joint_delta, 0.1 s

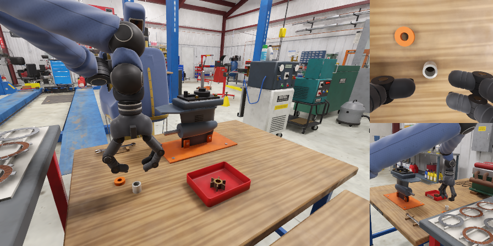R joints 124 33 -127 105 -67 23 77, 761 -215 80, -1 0 -100, 16 99 0, 39, tips 0 -31 159, 15 30 160, -15 30 160. Torso joints 443. Camera 1212 -310 384, -81 48 -33, 50 87 2

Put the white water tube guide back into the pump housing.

R476506511499497480492499t500500500i500500500m500500500
